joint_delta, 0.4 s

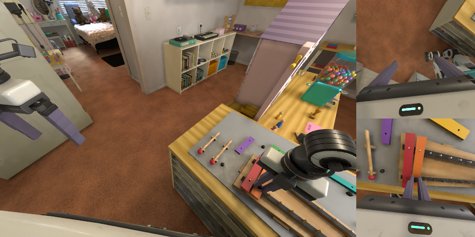R joints 106 68 -122 137 -99 74 108, 300 -263 70, 0 0 -100, -63 -78 0, 14. L joints 128 88 -100 128 109 -111 43, 293 372 259, 0 0 -100, 0 -100 0, 128. Torso joints 365. Base. Head 8 47. Camera 149 11 534, 68 9 -73, 13 -99 0

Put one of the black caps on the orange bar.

R498499499499498498500515
